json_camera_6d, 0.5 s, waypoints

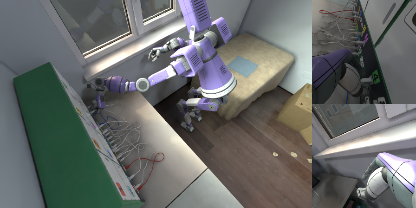R -38 -367 1233, -52 84 15, -74 -53 41, 12, tips 15 28 124, 15 66 125, 6 44 74, -10 41 66. L -447 53 1060, -67 62 40, -62 -77 16, 13, tips 14 -27 124, 15 -66 125, 7 -45 66, -10 -41 60. Base. Camera 1006, -7 -54 -84
{"right": {"position": [-0.038, -0.367, 1.233], "rotation": [-0.421, -0.102, -0.901, -0.743, -0.531, 0.407], "gripper": 0.012, "thumb": [0.015, 0.028, 0.124], "index": [0.015, 0.066, 0.125], "middle": [0.006, 0.044, 0.074], "ring": [-0.010, 0.041, 0.066]}, "left": {"position": [-0.447, 0.053, 1.060], "rotation": [-0.410, 0.142, -0.901, -0.617, -0.771, 0.159], "gripper": 0.013, "thumb": [0.014, -0.027, 0.124], "index": [0.015, -0.066, 0.125], "middle": [0.007, -0.045, 0.066], "ring": [-0.010, -0.041, 0.060]}, "base": [0.000, 0.000, 0.000]}

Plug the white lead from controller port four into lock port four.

{"right": {"position": [-0.038, -0.367, 1.233], "rotation": [-0.421, -0.102, -0.901, -0.743, -0.531, 0.407], "gripper": 0.012, "thumb": [0.015, 0.027, 0.124], "index": [0.015, 0.066, 0.125], "middle": [0.006, 0.044, 0.074], "ring": [-0.010, 0.041, 0.066]}, "left": {"position": [-0.430, 0.038, 1.051], "rotation": [-0.444, 0.135, -0.886, -0.579, -0.798, 0.168], "gripper": 0.012, "thumb": [0.015, -0.028, 0.125], "index": [0.015, -0.066, 0.125], "middle": [0.007, -0.044, 0.074], "ring": [-0.010, -0.040, 0.065]}, "base": [0.000, 0.000, 0.000]}
